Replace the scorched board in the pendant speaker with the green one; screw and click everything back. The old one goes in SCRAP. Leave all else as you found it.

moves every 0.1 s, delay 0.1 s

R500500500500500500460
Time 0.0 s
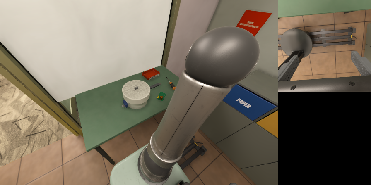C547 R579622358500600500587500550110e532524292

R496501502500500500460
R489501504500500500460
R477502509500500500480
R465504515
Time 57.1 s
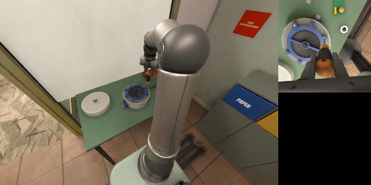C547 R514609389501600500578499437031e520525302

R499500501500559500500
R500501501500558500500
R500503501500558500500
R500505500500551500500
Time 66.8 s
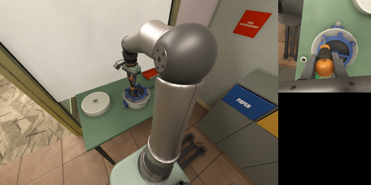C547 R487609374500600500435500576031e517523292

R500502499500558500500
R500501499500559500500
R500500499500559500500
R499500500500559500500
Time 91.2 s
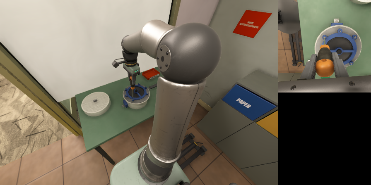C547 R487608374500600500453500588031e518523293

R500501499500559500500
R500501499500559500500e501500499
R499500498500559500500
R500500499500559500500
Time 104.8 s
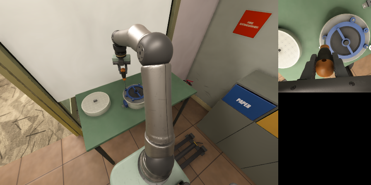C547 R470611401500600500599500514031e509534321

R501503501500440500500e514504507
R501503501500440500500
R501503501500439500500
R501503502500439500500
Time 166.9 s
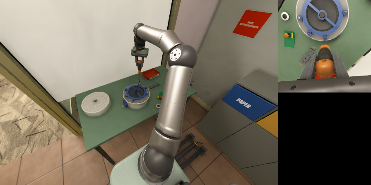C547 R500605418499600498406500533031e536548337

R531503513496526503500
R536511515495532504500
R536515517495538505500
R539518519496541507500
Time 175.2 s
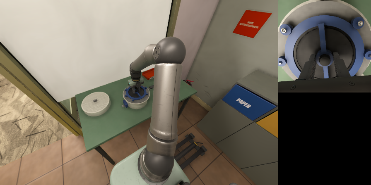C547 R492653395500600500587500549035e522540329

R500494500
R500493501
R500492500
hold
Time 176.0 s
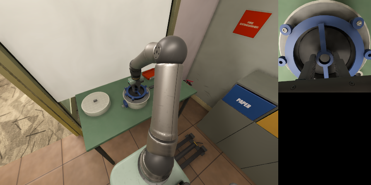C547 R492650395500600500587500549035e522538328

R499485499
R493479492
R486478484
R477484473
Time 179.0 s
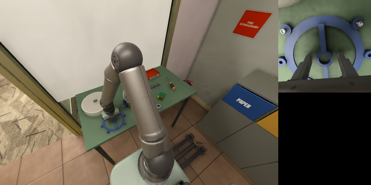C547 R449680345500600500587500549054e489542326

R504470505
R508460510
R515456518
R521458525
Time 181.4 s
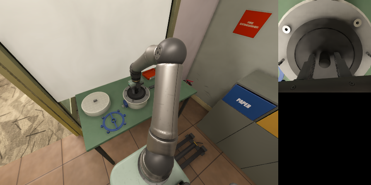C547 R492655395500600500587500549021e523541331

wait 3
R500496500
R500491500
R500484500
R500480501
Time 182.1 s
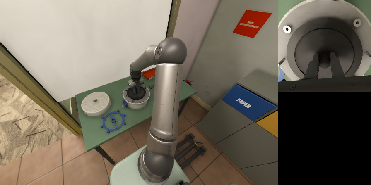C547 R493654395500600500587500549021e523540330

R500471501
R499465500
R494465502
R486470508
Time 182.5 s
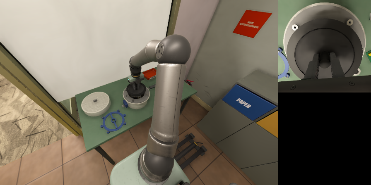C547 R492642395500600500587500550021e523536324

R473480514
R463488519
R457495523
R455498524
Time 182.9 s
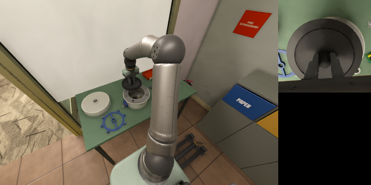C547 R482633401500600500587500549021e519538327

R454499524
R454499524
R455501523
R457505521e474530524
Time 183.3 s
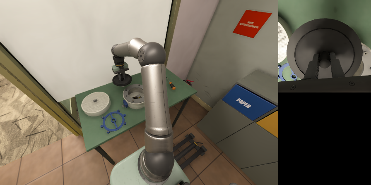C547 R462633412501600500587500549021e508548339

R466514518
R477525513
R487537507
R495545503
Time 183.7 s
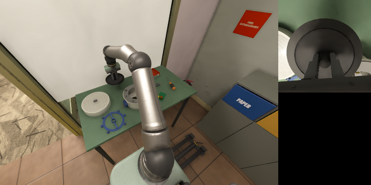C547 R446642420500600500587500550021e497563349

R500544501
R501538499
R500528499
R500519500
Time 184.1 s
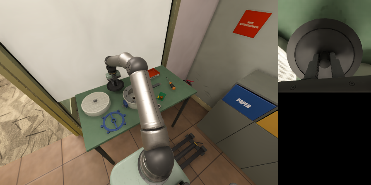C547 R445661420500600500587500549021e495569353

R501512500
R500509499
R500507499
R500507500500500500519
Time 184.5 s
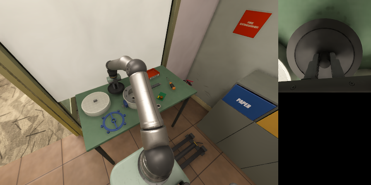C547 R445667420500600500587500549021e495571354

R501504500
hold
hold
hold
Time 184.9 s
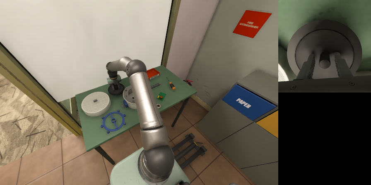C547 R445669420500600500587500550040e494572354

hold
R500494500
R500485500500500500504
R502472499
R506463497e510481491
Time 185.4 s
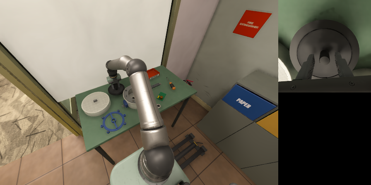C547 R446662420500600500587500549044e495569353

R515461492e517474487
R526465486e522468483
R535473481
R541484479
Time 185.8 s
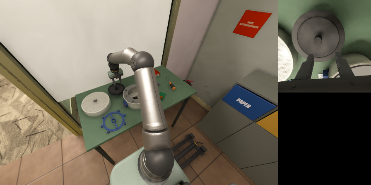C547 R454648416500600501587500550044e501559348

R543493478
R544497477
R545499476
R544500477
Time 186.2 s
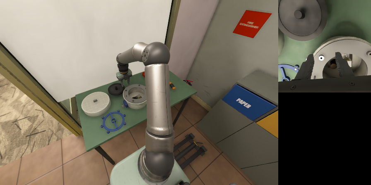C547 R473645406500600501587500549044e513546338

R542502478
R537504481
R526505486
R514506492e509498496
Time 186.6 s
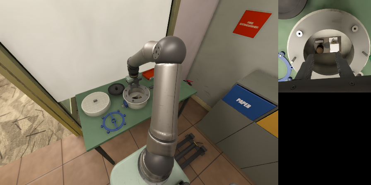C547 R490646397500600500587500549044e521539328

R506504497
hold
hold
hold
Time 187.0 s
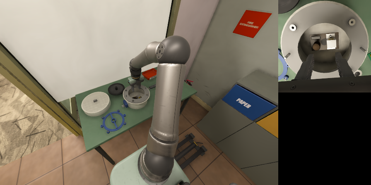C547 R492648395500600500587500550044e524538327

hold
R504507503
R508514505
R511521507
R512525506
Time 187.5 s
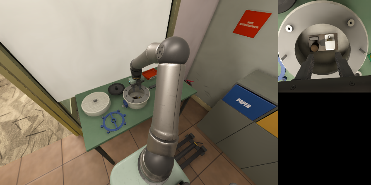C547 R494651396500600500587500550044e525539329

R507527504
R502527501
R500527500
R500526500
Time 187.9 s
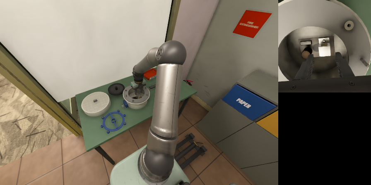C547 R497664398500600500587500550044e525546337

R500522500
R500517500
R500509500
R500503500
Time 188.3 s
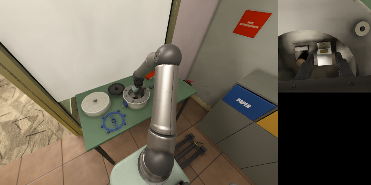C547 R497673398500600500587500550044e525549340

hold
R500500500500500500460
R500500500500500500460
R500500500500500500467
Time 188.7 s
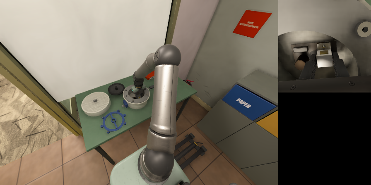C547 R497673398500600500587500549029e525550340

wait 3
R500495500
R500489500
R500484500
R500479501
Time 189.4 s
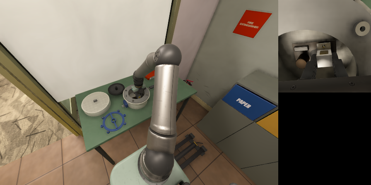C547 R497671398500600500587500550029e525548339

R500468501
R500458501
R501453504e505485481
R503455512
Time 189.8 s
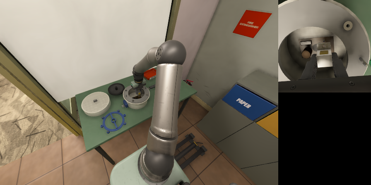C547 R497655399500600500587500550029e526541331

R507467526
R509481539
R511492548
R512498550
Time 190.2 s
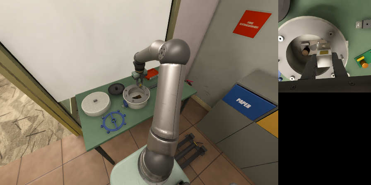C547 R500642409500600500587500550029e527543333

R512506549
R511513546
R509526537
R506539529
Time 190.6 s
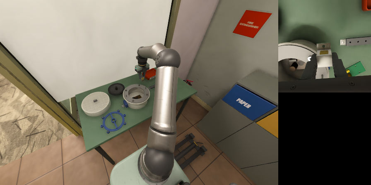C547 R506646432500600499587500549029e527562350

R506546524
R505547520
R503542513
R501536508e502526511
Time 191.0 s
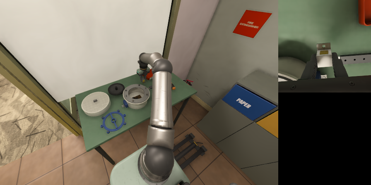C547 R508663441500600499587500550029e526575358

R501526503e503517507
R501517501
R500511500
R499509500500500500515
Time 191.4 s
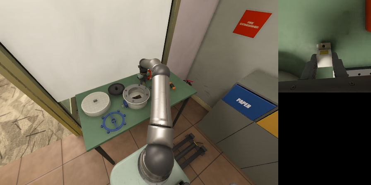C547 R509676443500600500587500549029e526583362

R500505500
hold
hold
hold
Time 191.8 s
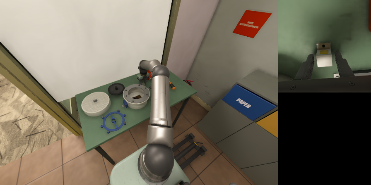C547 R509678443500600500587500549044e526584362

hold
R500493500
R499484499500501500494
R499472497500505500500
R498461494500509500500
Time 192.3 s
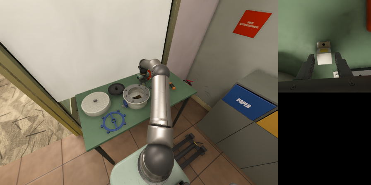C547 R508675443500600500587500549038e526582361

R496454489500514500500
R494454484500517500500
R491458478500518500500
R488463471499517500500
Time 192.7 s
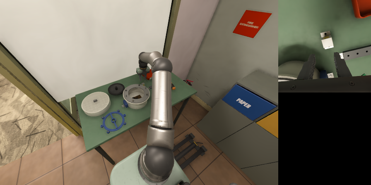C547 R506654438500600501596500528038e524564352

R485476463499517500500
R483490457500517500500
R482497453500517500500e495468470
R482499452499517500500
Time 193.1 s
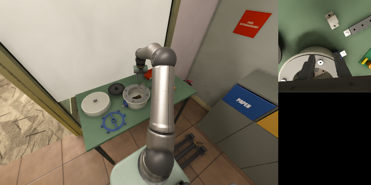C547 R500645423500600501600500505038e522551342

R482500452499517501500
R481500453500516501500
R482502455500516500500
R484507461499515500500
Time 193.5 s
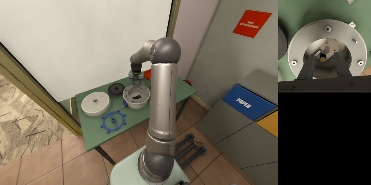C547 R492645402500600501598500479038e518539329

R490519474499509500500
R496532489
R499541498
R499543499
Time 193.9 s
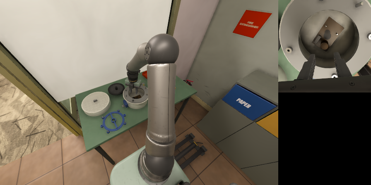C547 R487656390500600500594500465038e514539328

R500536500500500500500
R500527500
R500519500
R500514500
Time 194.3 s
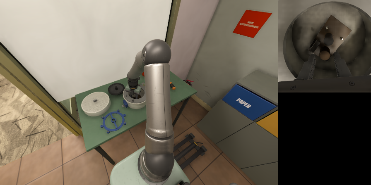C547 R487670390500600500594500465038e512544335

R500508500
hold
hold
R500500500500500500462
